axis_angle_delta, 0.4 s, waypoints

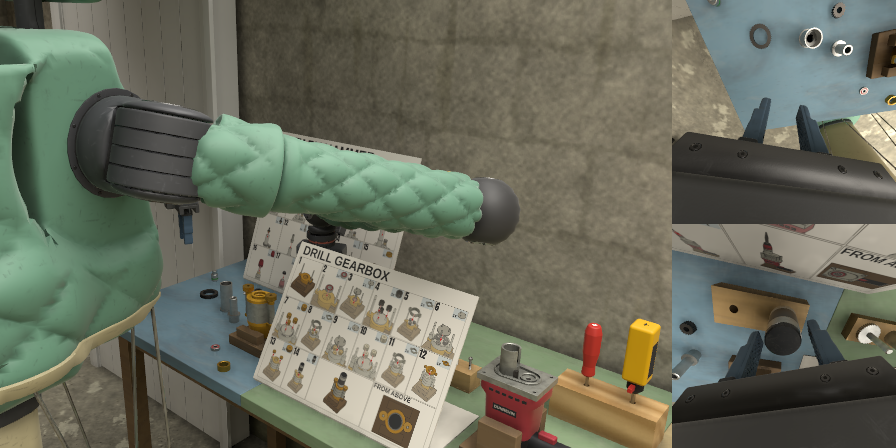R 682 -79 88, 0 0 -100, 30 -95 0, 58. L 557 236 197, 0 0 -100, -51 -86 0, 34. Base. Camera -545 -955 762, 78 53 -32, 57 -82 1

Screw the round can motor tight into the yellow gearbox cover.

right position: 0.0 0.1 -0.4; rotation: 0.40 -0.91 0.13 0.1
left position: 0.0 0.0 0.0
base: 0.0 0.0 0.0
